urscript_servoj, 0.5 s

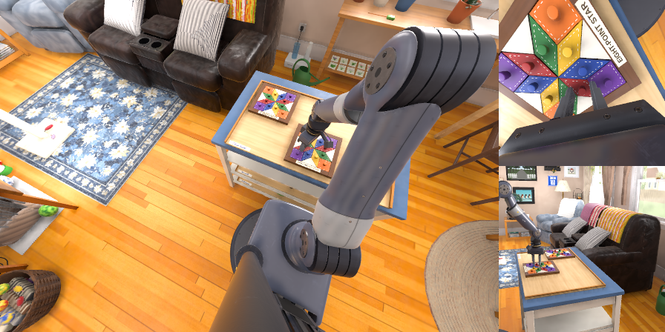R joints -16 41 99 -1 41 -50, 453 114 40, -1 -1 -100, -92 40 0, 31. Torso joints 471. Base. Head 25 66. Camera -5 179 693, 37 17 -91, 42 -91 0
servoj([-0.2859, 0.7172, 1.7246, -0.0121, 0.7082, -0.8661])
rq_move(183)
set_torso([0.471])
set_base([0.000, 0.000, 0.0000])
set_head([0.4346, 1.1518])

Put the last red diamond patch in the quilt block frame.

servoj([-0.2871, 0.6535, 1.7192, -0.0113, 0.7772, -0.8660])
set_base([0.000, 0.000, -0.0001])
set_head([0.4331, 1.1496])
